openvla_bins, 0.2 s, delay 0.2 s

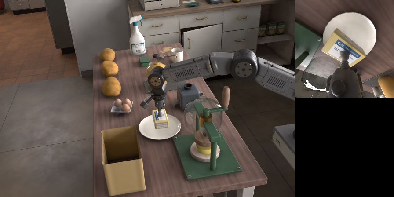R 56 77 1410, 8 84 53, -86 -21 46, 0. Camera 908, -8 -84 -53

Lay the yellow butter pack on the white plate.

128 129 129 128 128 128 0
